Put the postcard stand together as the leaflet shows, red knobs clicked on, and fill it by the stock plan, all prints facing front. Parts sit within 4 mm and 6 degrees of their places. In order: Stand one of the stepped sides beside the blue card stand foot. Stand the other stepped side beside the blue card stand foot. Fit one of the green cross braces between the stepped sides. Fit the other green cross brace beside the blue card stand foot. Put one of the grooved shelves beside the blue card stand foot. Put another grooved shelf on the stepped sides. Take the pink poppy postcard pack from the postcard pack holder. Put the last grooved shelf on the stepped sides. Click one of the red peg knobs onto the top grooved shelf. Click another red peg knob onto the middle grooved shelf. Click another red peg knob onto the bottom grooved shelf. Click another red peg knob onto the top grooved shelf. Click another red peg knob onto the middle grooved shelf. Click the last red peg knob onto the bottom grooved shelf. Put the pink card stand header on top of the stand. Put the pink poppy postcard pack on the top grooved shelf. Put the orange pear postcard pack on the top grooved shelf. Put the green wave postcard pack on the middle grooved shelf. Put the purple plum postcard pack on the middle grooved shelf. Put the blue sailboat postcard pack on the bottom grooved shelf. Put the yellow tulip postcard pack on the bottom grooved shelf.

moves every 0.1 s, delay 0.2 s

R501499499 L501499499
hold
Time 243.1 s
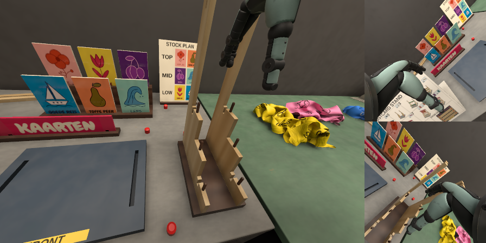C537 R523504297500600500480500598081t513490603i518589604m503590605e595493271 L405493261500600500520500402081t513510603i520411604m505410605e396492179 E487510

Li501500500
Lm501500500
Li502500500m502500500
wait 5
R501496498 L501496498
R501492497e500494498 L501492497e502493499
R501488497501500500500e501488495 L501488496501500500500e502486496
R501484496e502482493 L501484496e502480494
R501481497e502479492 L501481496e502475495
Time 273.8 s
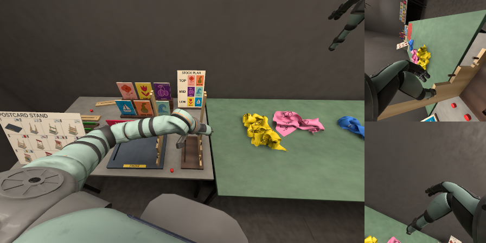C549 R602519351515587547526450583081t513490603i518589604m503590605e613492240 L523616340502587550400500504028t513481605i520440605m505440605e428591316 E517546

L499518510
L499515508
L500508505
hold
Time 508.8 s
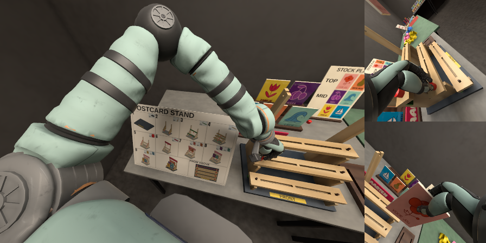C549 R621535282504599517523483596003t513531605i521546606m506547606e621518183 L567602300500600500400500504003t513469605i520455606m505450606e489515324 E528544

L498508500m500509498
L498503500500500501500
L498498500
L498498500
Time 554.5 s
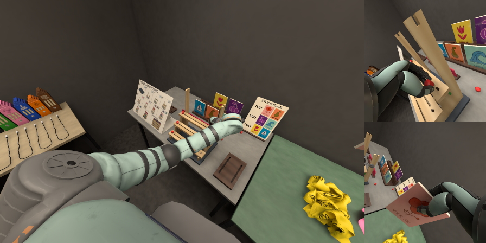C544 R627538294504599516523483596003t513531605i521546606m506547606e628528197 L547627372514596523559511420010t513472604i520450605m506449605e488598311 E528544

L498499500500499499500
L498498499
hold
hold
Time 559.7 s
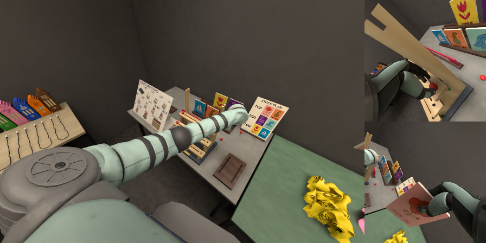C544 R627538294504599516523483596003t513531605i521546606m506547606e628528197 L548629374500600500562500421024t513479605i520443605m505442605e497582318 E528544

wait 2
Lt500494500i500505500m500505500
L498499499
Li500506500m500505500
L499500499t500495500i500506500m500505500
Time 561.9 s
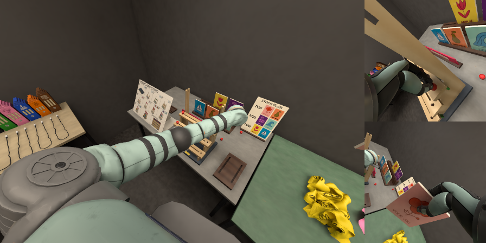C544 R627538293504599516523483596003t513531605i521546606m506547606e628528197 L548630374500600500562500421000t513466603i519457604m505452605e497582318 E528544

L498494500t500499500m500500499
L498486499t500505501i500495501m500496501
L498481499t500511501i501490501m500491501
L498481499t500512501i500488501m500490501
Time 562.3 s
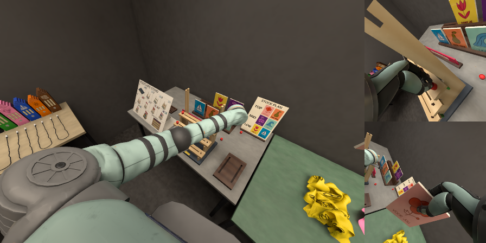C544 R627538294504599516523483596003t513531605i521546606m506547606e628528197 L548628374500600499562499421000t513466603i520455605m505453604e497582318 E528544

L498486499
L498493499
hold
hold
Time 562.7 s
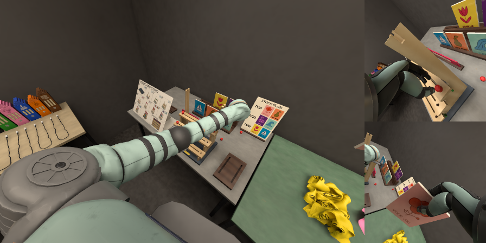C544 R627538294504599516523483596003t513531605i521546606m506547606e628528197 L548623374500600500562499421021t513477604i520444606m505443605e497582319 E528544

hold
L490495491501505499500
L480492483502510499500e470535497
L467497478502513499500e459542493
L458503474501515499500e452543488
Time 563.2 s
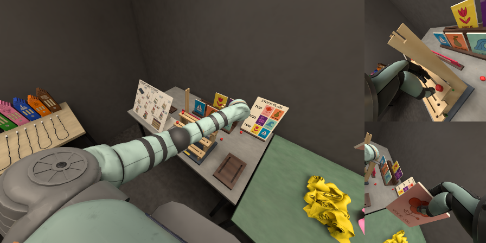C544 R627538294503599516523483596003t513531605i521546606m506547606e628528197 L546622371501600500557500418022t513478604i520443606m505443605e490590318 E528544

L455506475500516500500e449537488
L456508478500517501500e447527492
L460508482500518502500e447517497
L464506486499518502500e449507501
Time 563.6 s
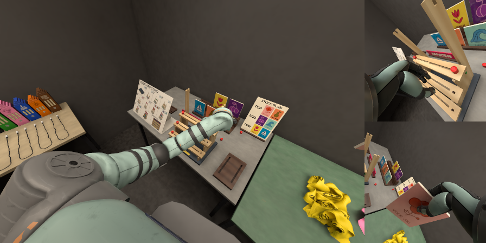C544 R627537294504599516523483596003t513531605i521546606m506547606e629528197 L529623361503600502537501407022t513478604i520443606m505443605e467606313 E528544

L471504489498517502500e455500505
L478502492498515502500e463494507
L486501496499512501500e475493506
L493500498499509501500e485494505
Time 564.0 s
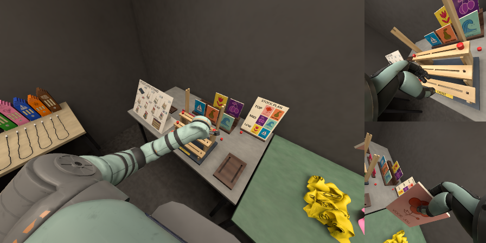C544 R627537294503599516523483596003t513531605i521546606m506547606e629528197 L515626356501600501511501401022t513478604i520443606m505443605e447607315 E528544

hold
hold
hold
hold
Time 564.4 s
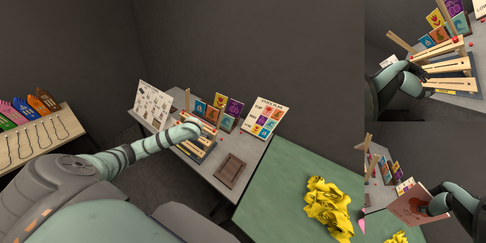C544 R627537294504599516523483596003t513531605i521546606m506547606e629528197 L513626355500600500500500400022t513478604i520443606m505443605e444606316 E528544

hold
L499498500
L500499500
hold
hold
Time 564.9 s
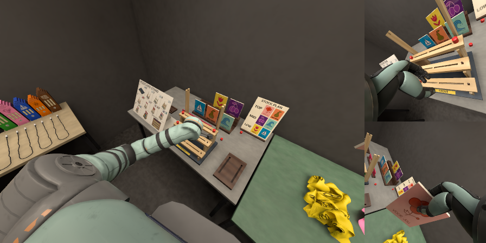C544 R627537294504599516523483596003t513531605i521546606m506547606e629528197 L513626355500600500500500400022t513478604i520443606m505443605e444606316 E528544

hold
B500501498
B502502490
B504505479
B505508467
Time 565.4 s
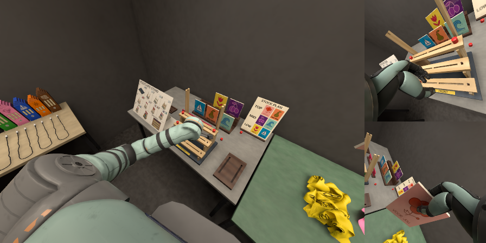C544 R627538294503599516523483596003t513531605i521546606m506547606e628528197 L513626355499600500500500400022t513478604i520443606m505443605e444606317 E528544

L498499501 B507510457
B509512448
B511514440
B512515434
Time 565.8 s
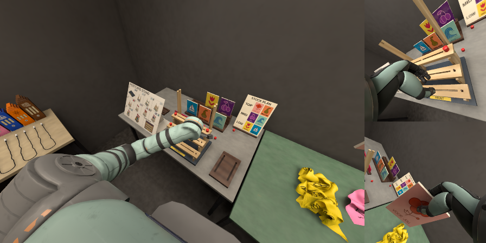C544 R627538294504599516523483596003t513531605i521546606m506547606e627528196 L513626355500600500500500400022t513478604i520443606m505443605e445606319 E528544

B512516429
B513517425
B514518424
B514518424
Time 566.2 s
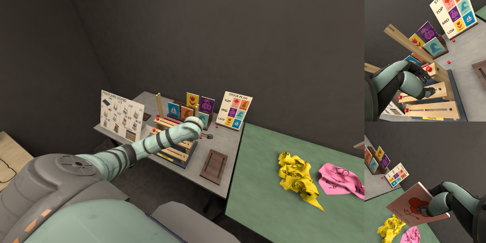C544 R627538294504599516523483596003t513531605i521546606m506547606e627528195 L513626355499600500500500400022t513478604i520443606m505443605e446606319 E528544

B513517426
B512516429
B511515434
B510513441
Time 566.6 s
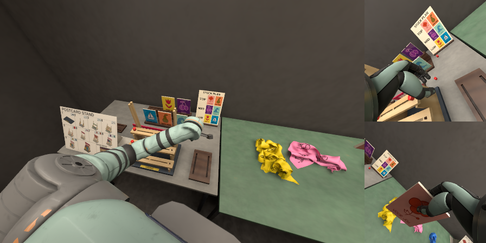C544 R627537294504599516523483596003t513531605i521546606m506547606e627528195 L513626355500600500500500400022t513478604i520443606m505443605e446606319 E528544

B509512449
B508510458
B506507468
B503505478
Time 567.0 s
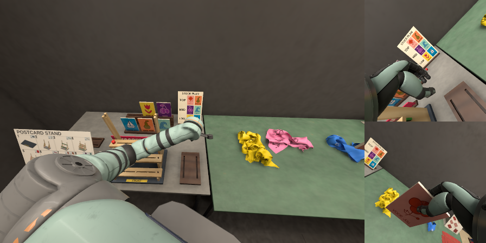C544 R627537294504599516523483596003t513531605i521546606m506547606e628528196 L513626355499600500500500400022t513478604i520443606m505443605e445606318 E528544

B501503490
hold
hold
hold
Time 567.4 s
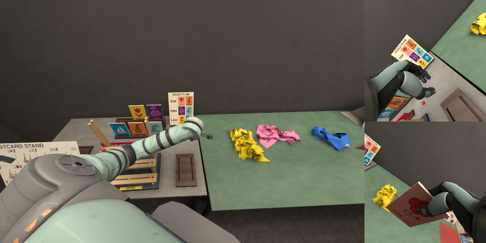C544 R627537293504599516523483596003t513531605i521546606m506547606e629528197 L513626355500600500500500400022t513478604i520443606m505443605e444606316 E528544

hold
hold
hold
hold
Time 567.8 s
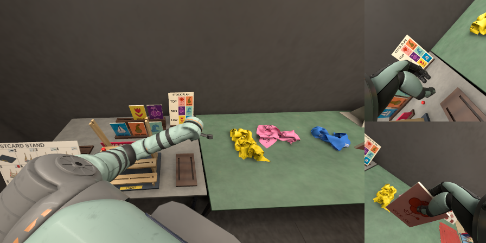C544 R627538294504599516523483596003t513531605i521546606m506547606e629528197 L513626355499600500500500400022t513478604i520443606m505443605e444606316 E528544

hold
hold
L498498499500505500500t500501500i500499500
L498498500499511501500t500504500i500496500m500496500
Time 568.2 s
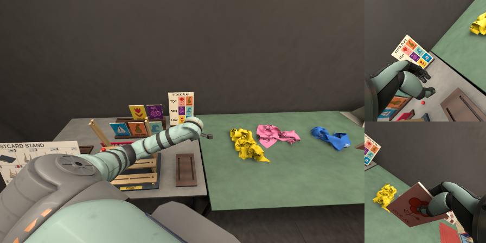C544 R627537294504599516523483596003t513531605i521546606m506547606e629528197 L513626355500600500500500400022t513478604i520443606m505443605e444606316 E528544

L496497501499515501500
L494497502499518501500
L491497502499519501500t500502500
L490497502499518500500
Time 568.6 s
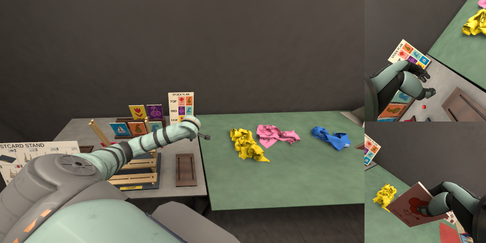C544 R627538294504599516523483596003t513531605i521546606m506547606e628528197 L512626355498600499482498402028t513481604i520440606m505440605e437601320 E528544

L489496503499518500500
L487496504499519500500
L484495505498519500500
L483494506498518501500
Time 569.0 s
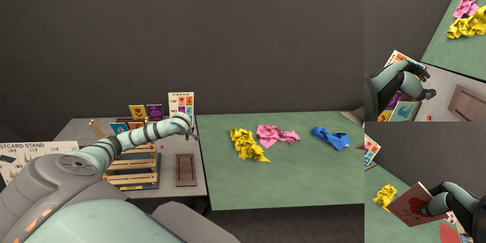C544 R627537294504599516523483596003t513531605i521546606m506547606e629528197 L508625357496600498455497411030t513482604i520439606m505439605e426595322 E528544

L482493508499518500500
L480492509499519500500
L477491509498519500500
L476490509498519500500
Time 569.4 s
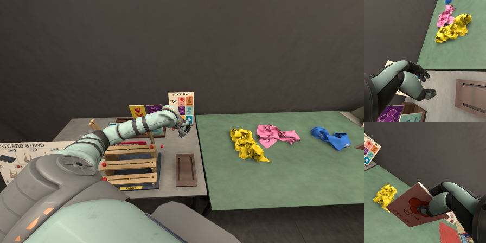C544 R627538294504599516523483596003t513531605i521546606m506547606e629528197 L501623360495600497432495427030t513482604i520439606m505439605e416587322 E528544

L474488511499518500500
L472486512499518500500
L470486513499519499500
L469488515500519499500
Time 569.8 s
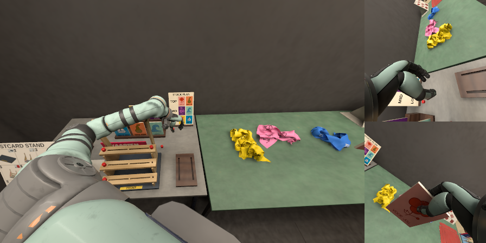C544 R627537294504599516523483596003t513531605i521546606m506547606e629528197 L490618365495600496414493450030t513482604i520439606m505439605e407578321 E528544

L466497516500519499500
L465508515500518498500e496505494
L469525513501515498500
L476541509501511499500
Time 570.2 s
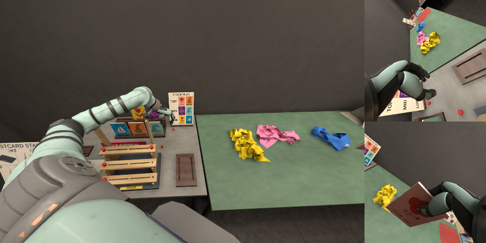C544 R627537294504599516523483596003t513531605i521546606m506547606e629528197 L476616372496600497403495476030t513482604i520439606m505439605e403575319 E528544

L484548506501508499500
L490551503502505500500
L494552502502503500500
L495553501501503500500
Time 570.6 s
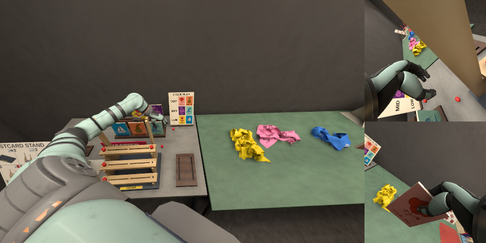C544 R627537294504599516523483596003t513531605i521546606m506547606e629528197 L467634376499600498400499492030t513482604i520439606m505439605e408586316 E528544

L497551500501502500500
L499547499501501500500
L499537499501501500500
L500525499
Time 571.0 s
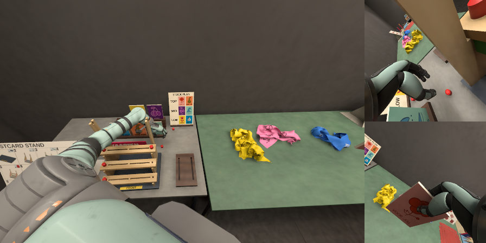C544 R627537294504599516523483596003t513531605i521546606m506547606e629528197 L465658377500600499400500496030t513482604i520439606m505439605e417596315 E528544

L500512499
L500502499
L500498499501500500500
L499498499
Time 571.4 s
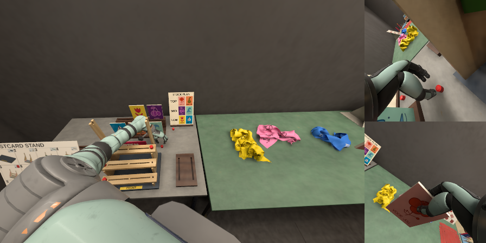C544 R627537294504599516523483596003t513531605i521546606m506547606e629528197 L465668377500600499400500496030t513482604i520439606m505439605e421599315 E528544

hold
hold
L499506499
L499514498500500501500
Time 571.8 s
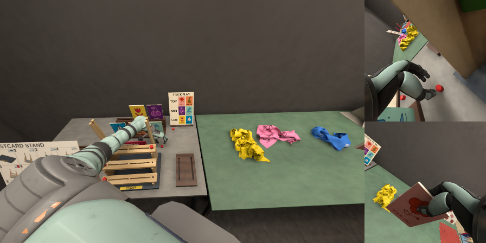C544 R627537294504599516523483596003t513531605i521546606m506547606e629528197 L465668377500600500400500496030t513482604i520439606m505439605e421599315 E528544

L499517498
L499516499
L500515499
L500512499
